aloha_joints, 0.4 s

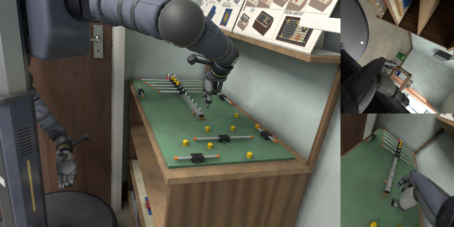R joints 99 106 -118 112 109 -43 -48, 366 -448 885, 1 1 -100, 77 64 2, 21, tips 15 22 124, 15 73 126, 7 43 74, -10 40 66, -22 39 60. L joints -6 4 -58 43 104 -70 12, 0 -103 621, -67 -57 48, 5 61 79, 96, tips 15 12 123, 21 -106 124, 4 -106 125, -13 -107 122, -28 -104 102. Torso joints 694. Base. Camera -488 -865 1217, 77 51 -38, 58 -81 9
[-0.108, 0.068, -1.008, 0.757, 1.820, -1.214, 0.210, 1.00, 0.015, 0.012, 0.123, 0.021, -0.106, 0.124, 0.004, -0.106, 0.125, -0.013, -0.107, 0.122, -0.028, -0.104, 0.102, 1.724, 1.852, -2.061, 1.946, 1.904, -0.749, -0.844, 0.22, 0.015, 0.022, 0.124, 0.015, 0.073, 0.126, 0.007, 0.043, 0.074, -0.010, 0.040, 0.066, -0.022, 0.039, 0.060, 0.694, 0.000, 0.000, 0.000]

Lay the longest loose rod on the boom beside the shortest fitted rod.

[-0.104, 0.061, -1.006, 0.740, 1.822, -1.217, 0.201, 1.00, 0.015, 0.012, 0.123, 0.021, -0.106, 0.124, 0.004, -0.106, 0.125, -0.013, -0.107, 0.122, -0.028, -0.104, 0.102, 1.802, 1.997, -2.059, 1.756, 2.058, -1.027, -1.254, 0.22, 0.015, 0.022, 0.124, 0.015, 0.073, 0.126, 0.007, 0.043, 0.074, -0.010, 0.041, 0.066, -0.021, 0.039, 0.059, 0.695, 0.000, 0.000, 0.001]
